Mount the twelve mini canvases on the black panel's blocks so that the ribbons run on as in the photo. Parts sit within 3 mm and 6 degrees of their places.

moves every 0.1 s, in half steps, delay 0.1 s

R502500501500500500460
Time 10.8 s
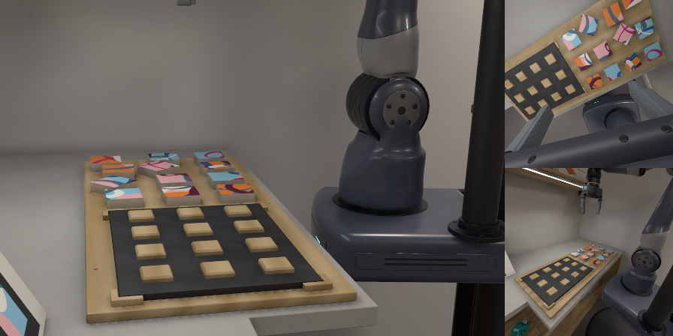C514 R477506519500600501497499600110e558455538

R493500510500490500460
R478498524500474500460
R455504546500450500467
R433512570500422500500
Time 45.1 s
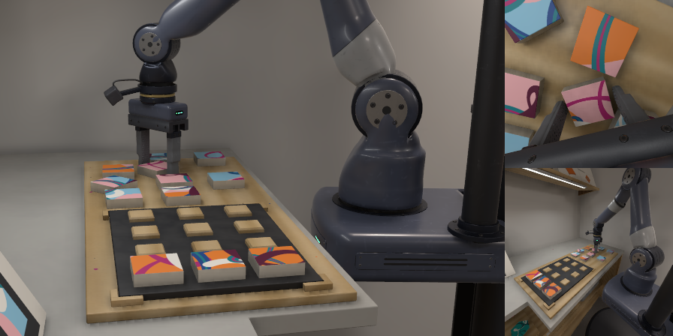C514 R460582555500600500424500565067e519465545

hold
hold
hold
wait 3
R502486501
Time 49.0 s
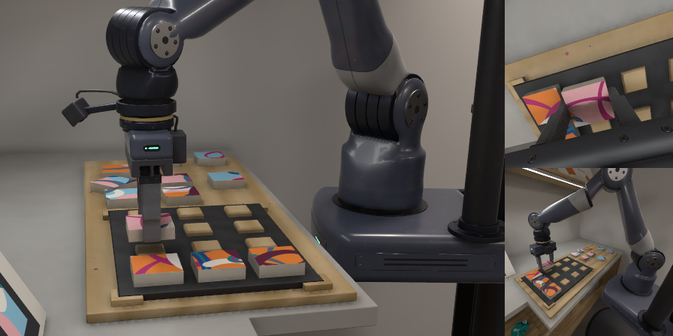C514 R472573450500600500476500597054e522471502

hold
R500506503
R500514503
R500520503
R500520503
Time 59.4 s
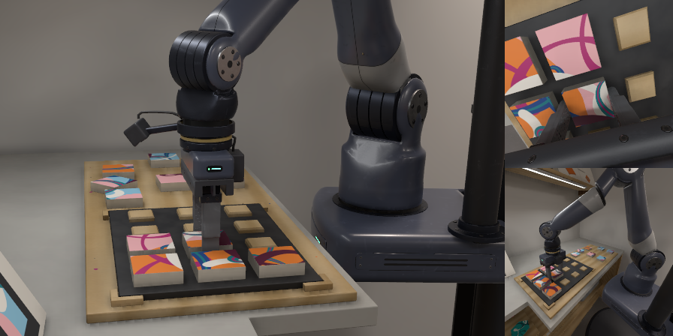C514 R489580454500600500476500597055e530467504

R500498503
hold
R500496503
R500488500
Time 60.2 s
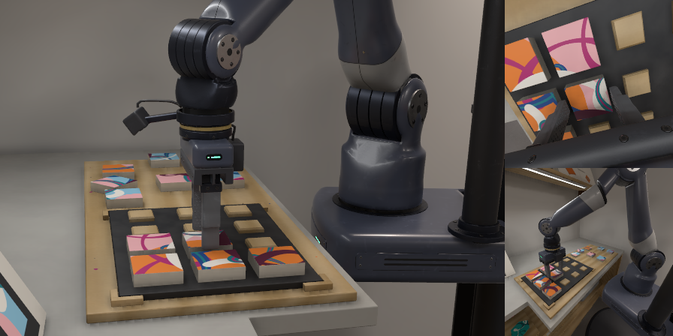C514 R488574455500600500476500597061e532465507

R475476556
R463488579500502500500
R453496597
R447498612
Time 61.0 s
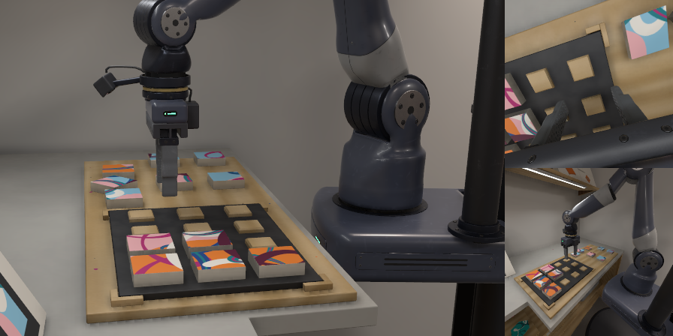C514 R469570494500600499477501597064e529461525

R440500622
R441500620
R439502623
R441504620502502501500
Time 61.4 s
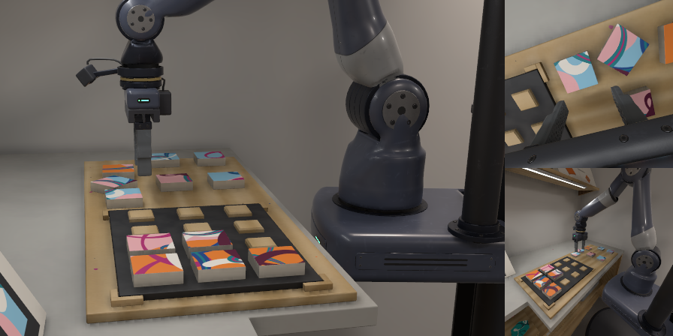C514 R456570520501600499477501597064e522463533

R446508614
R453512597
R465514573
R476512547
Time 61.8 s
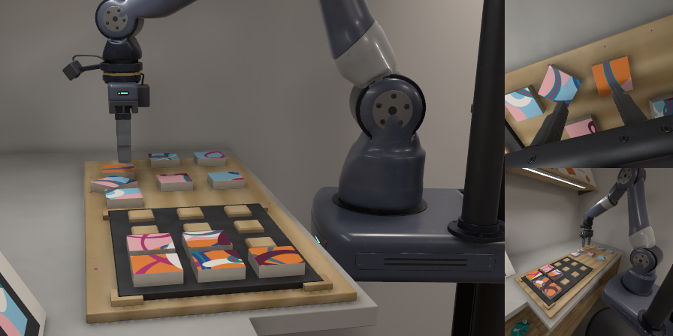C514 R445572543501600499478501598064e514467541

R486508527
R493502513
R499500504
hold
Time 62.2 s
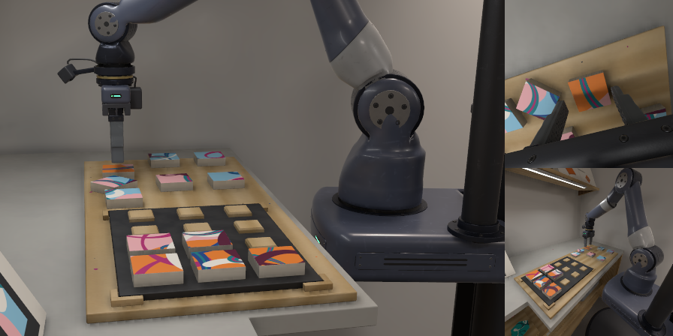C514 R443573548500600500478501598064e512468542

hold
hold
hold
R503496500
hold
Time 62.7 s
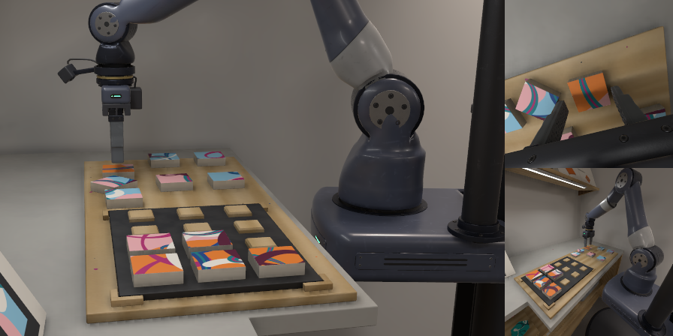C514 R443574548500600500478500598064e512468542

R501498498
hold
hold
R500506503
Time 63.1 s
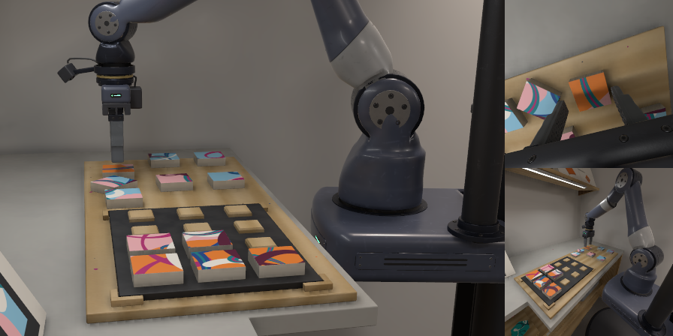C514 R443573548500600500478500598064e512468542

R502514504
R502522504
R500524503
R500524500
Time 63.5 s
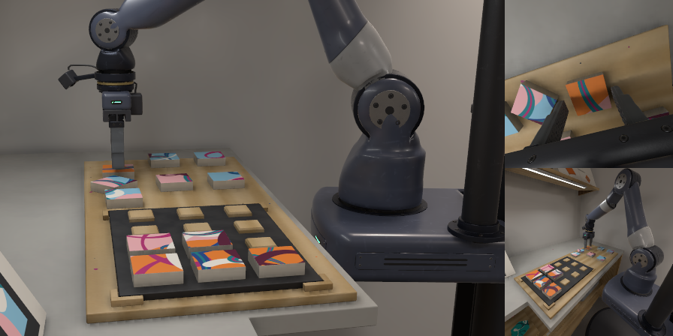C514 R443578548500600500478500598064e510469543

R500522500
R502516501
R502510501
R503504500
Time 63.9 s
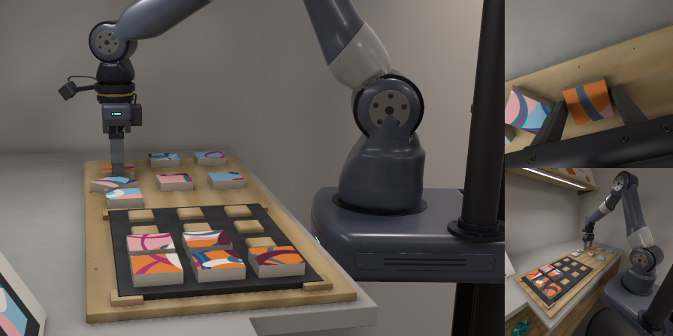C514 R442582548500600500478500598064e508471543

hold
hold
R500500500500502500481
hold
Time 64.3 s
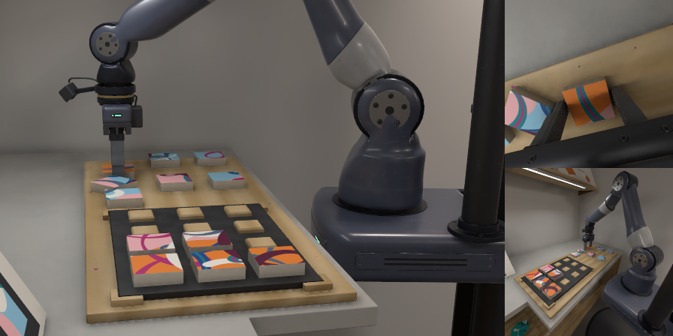C514 R443582548500600500479500598059e508471543

R502498501
R502498501
hold
hold
R502486501
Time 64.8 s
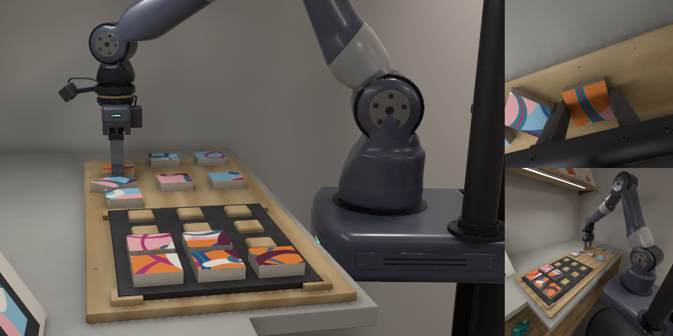C514 R443582548500600500479500598055e508471543

R502472501
R504458498500498500500
R506450492500494500500
R518454476500488500500
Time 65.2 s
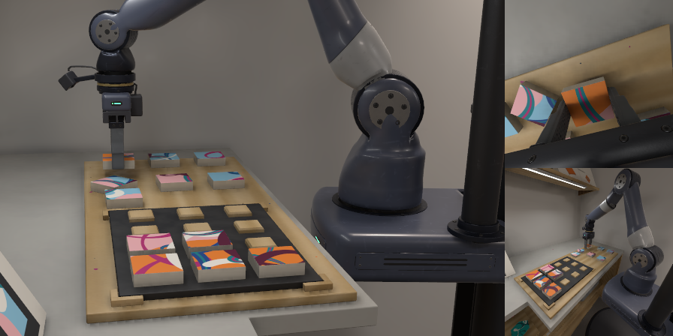C514 R443575548500600500478500598054e511469542

R533466457500478500500
R551482433500466500500
R563492412500456500500
R574498398500448500500
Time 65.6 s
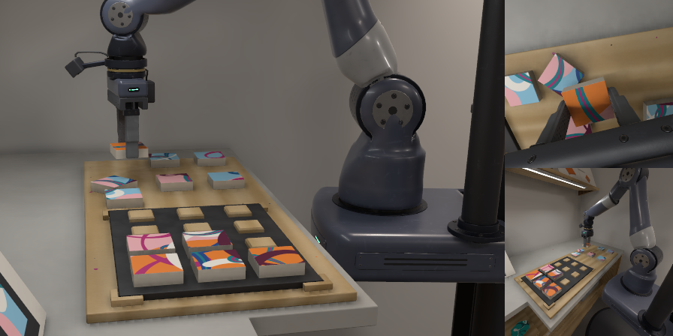C514 R451569536500600500459500591054e519464538

R582500389498442499500
R584498386498440499500
R583498385497440500500
R583500387498442499500
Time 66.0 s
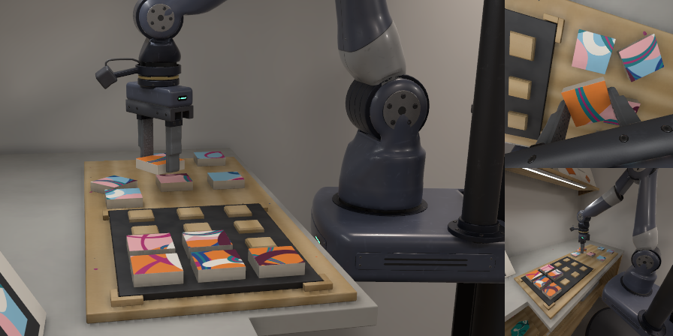C514 R468569512500600501424499565054e531460531

R584500386498442499500
R582498386498442499500
R581500388498442499500
R581504388498442499500
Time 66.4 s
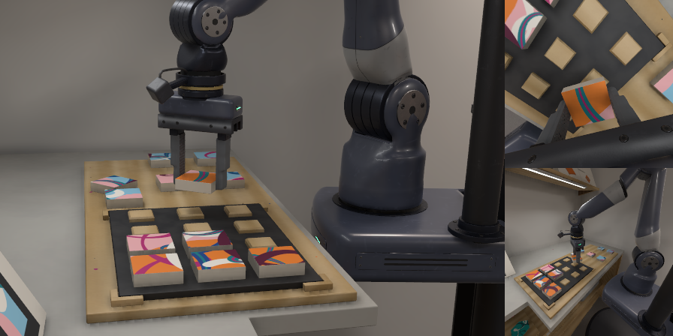C514 R488569484499600501402499521054e540458524

R578506391498442499500
R568510406497450498500
R556514422497460498500
R539512446498474499500
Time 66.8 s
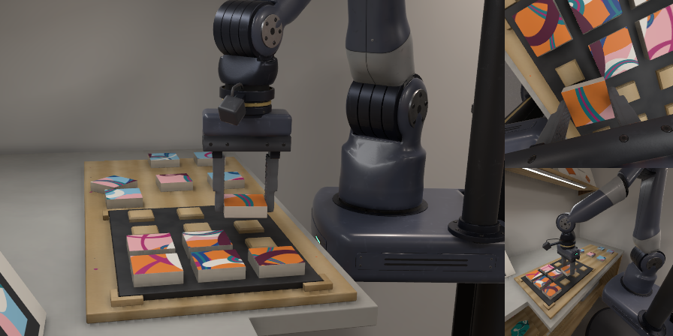C514 R502571465499600500401500486054e542459517

R523508468498484499500
R509504487498492499500
hold
hold
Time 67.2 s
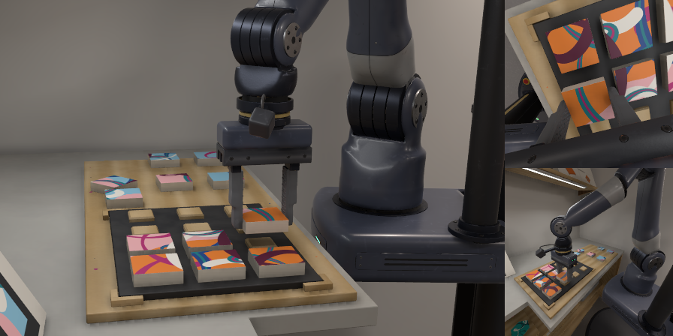C514 R506573458500600500403500476054e542460512

hold
hold
hold
R498498503
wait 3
R502508501
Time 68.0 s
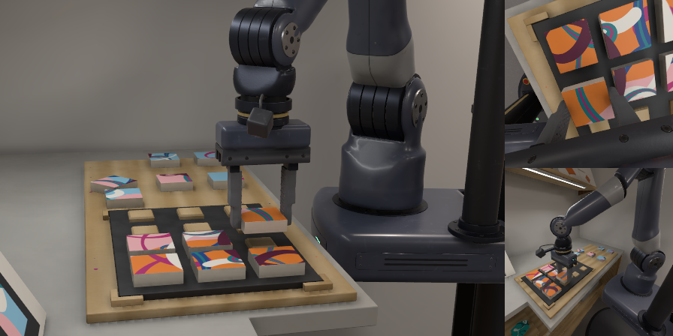C514 R506573459500600500403500476054e542460512

R503516502
R503520502
R500520503
R499520502
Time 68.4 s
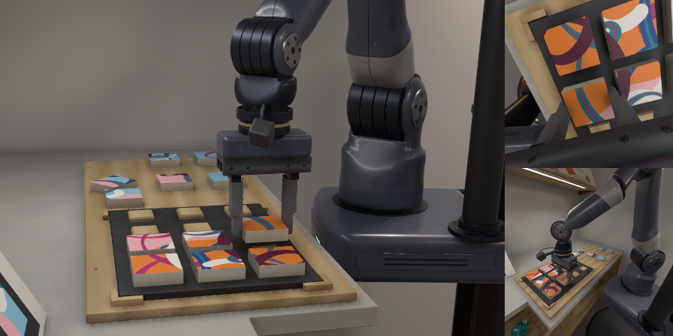C514 R506577459500600500403500476054e540461510

R500516503
R502510501
R500510503
hold
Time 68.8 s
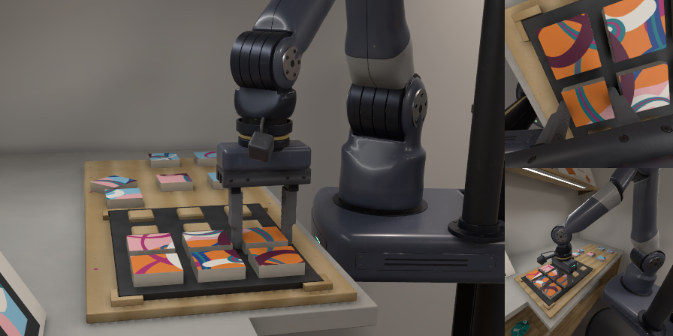C514 R506580458500600500403500476055e539462508

hold
R500498503
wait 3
R499500502500500500510
R499500502500500500506
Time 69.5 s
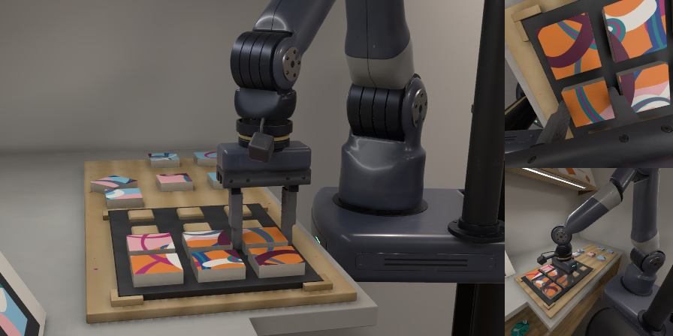C514 R506580458500600500403500476057e539462509

hold
R502498501
hold
R500492503
R500482503
R499470504
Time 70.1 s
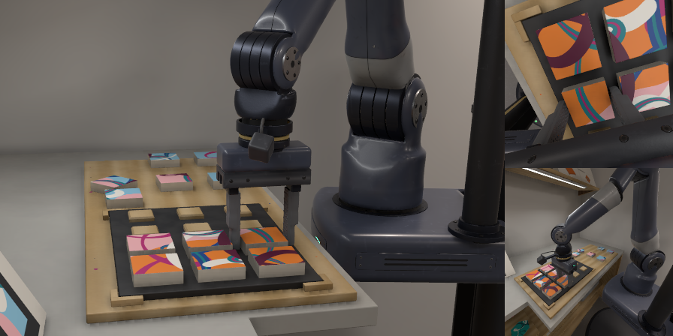C514 R506579459500600500403500476060e540462509

R499460509500500500507
R494462533
R488468558
R483480589
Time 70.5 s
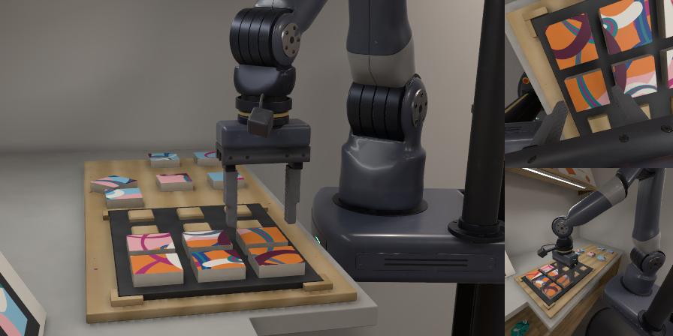C514 R505571463500600500403500476067e544459518

R480492614
R476498626
R475500630500498500500
R475500630
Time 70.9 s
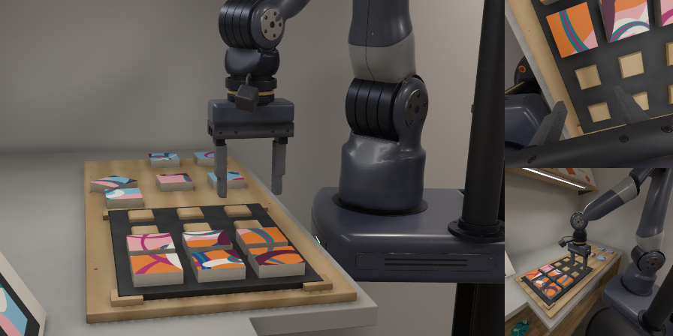C514 R501570484500600500403500476067e548456528

R475500635
R474502632
R475506635
R476510623503498502500
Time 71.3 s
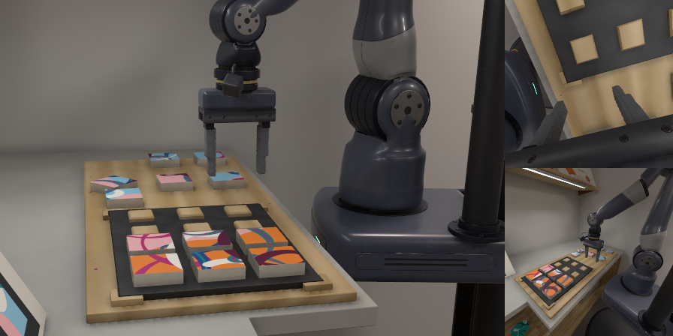C514 R495570516501600499403500475067e554455537

R478514612
R484514584
R490510555
R493506527502500501500
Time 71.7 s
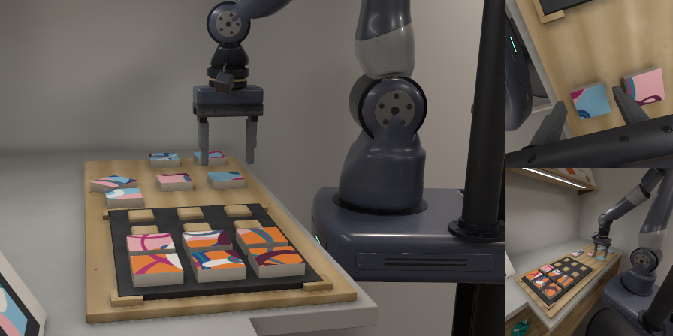C514 R492573537500600499403500474067e551455538

R497502510
hold
hold
hold
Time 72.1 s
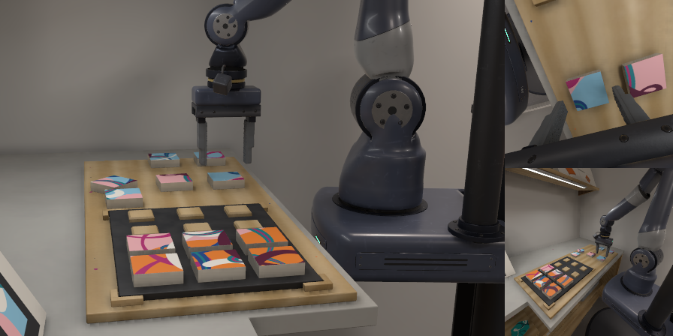C514 R491573540500600500403500474067e551455538

hold
R500500500
hold
R500500500
hold
R500500500
hold
R500502500
R500510500
R503518500
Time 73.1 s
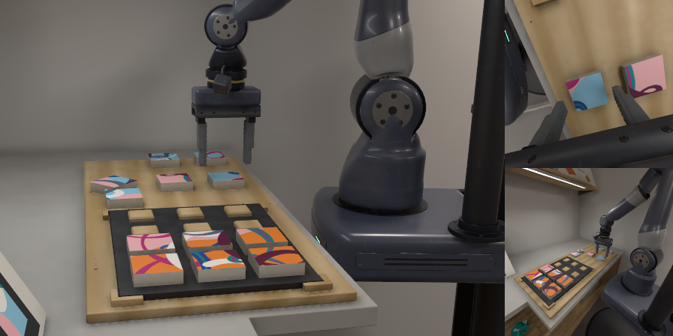C514 R491574539500600500403500474067e549455538

R503524500500498500500
R502528501
R500526500
R500522500
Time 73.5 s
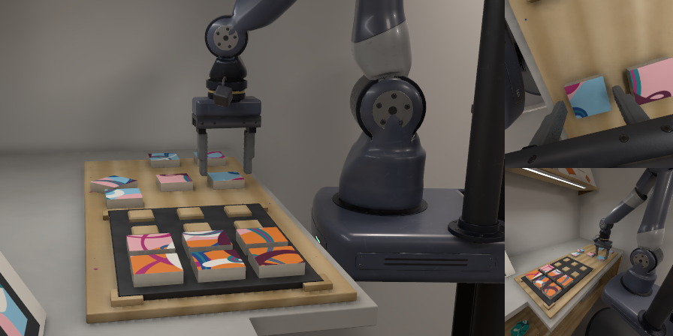C514 R491579539500600500404500473067e544456538

R502516501
R500510503
hold
R500500500
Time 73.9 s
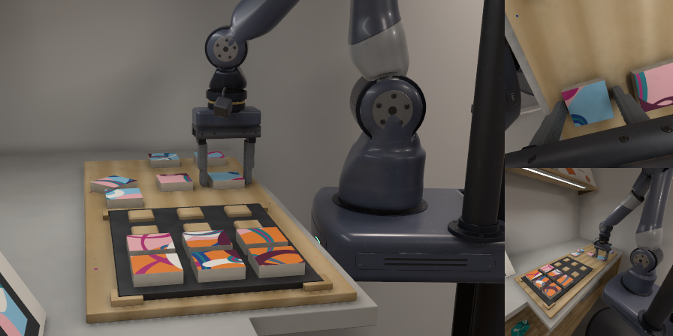C514 R491582539500600500404500473067e542457539

R500498500500500500478
hold
hold
hold
hold
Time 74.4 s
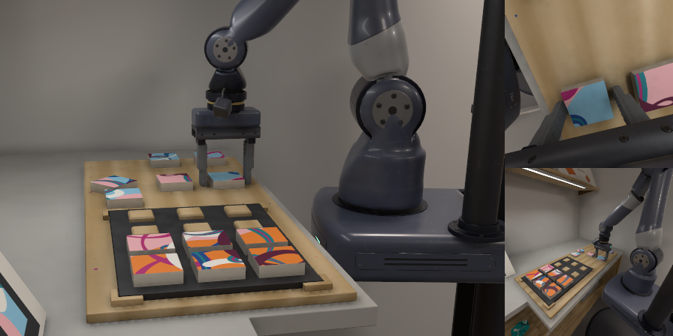C514 R491582539500600500404500473064e541457539

hold
hold
hold
R502486501
R500472500
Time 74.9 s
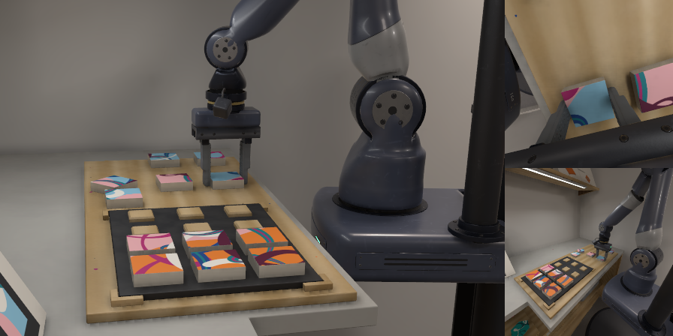C514 R491582539500600500404500473055e543456539

R499458494
R495450487
R486456461
R477468429
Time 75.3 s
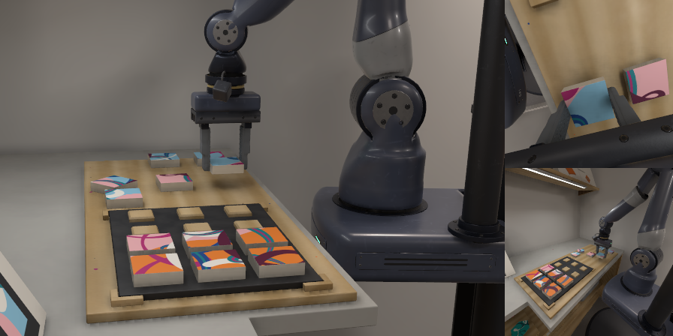C514 R490573537500600500404500473054e551455538

R468484398
R459494375498502499500
R458500366
R456502362
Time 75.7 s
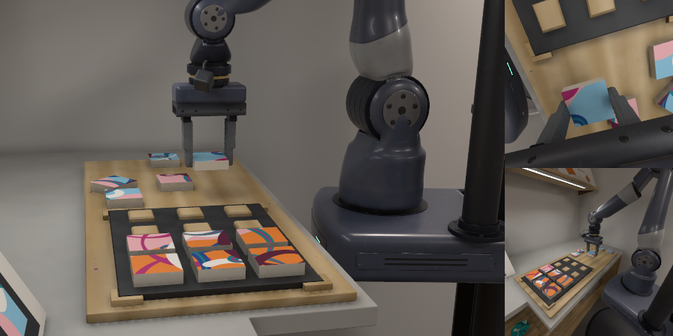C514 R483569513500600501403500474054e542457532

R456506365497502500500
R458510366
R459512372
R462514384
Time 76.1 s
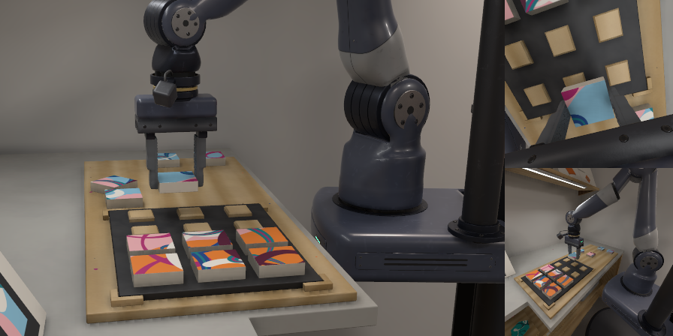C514 R473571484500600501403500475054e528463518

R473514414
R482512446
R492504477
R497500493
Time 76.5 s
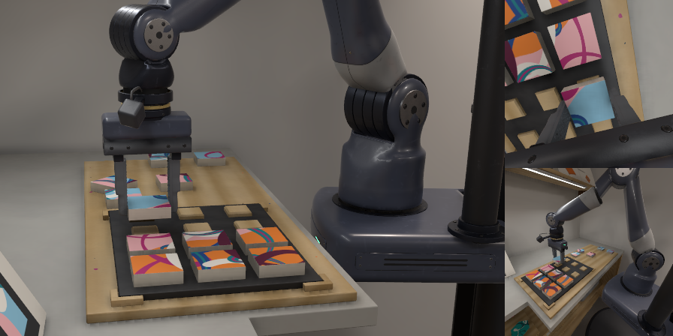C514 R468573467500600500403500475054e523467510

hold
R500500503
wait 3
R502498504
hold
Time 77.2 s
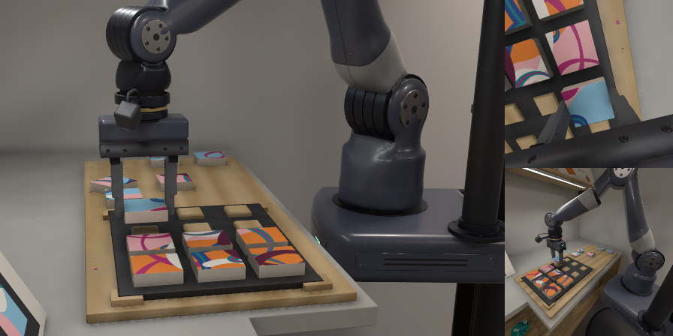C514 R468573467500600500403500475054e523467510

R500498503500502500500
hold
hold
R503506502500498500500
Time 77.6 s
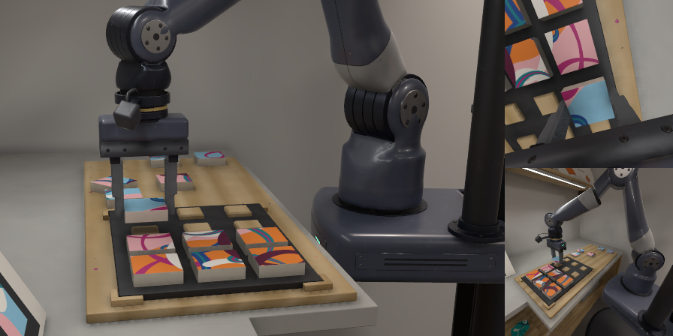C514 R468573467500600500403500476054e523467510

R503514502
R500520503
R500520503
R502516501
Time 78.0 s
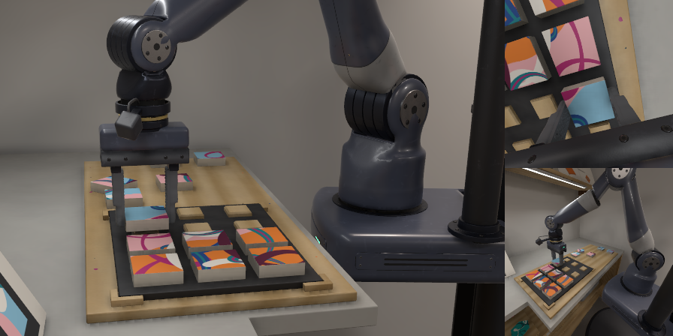C514 R468577467500600500403500475054e521468509

R502514501
R500512503
R500510503
R502504501
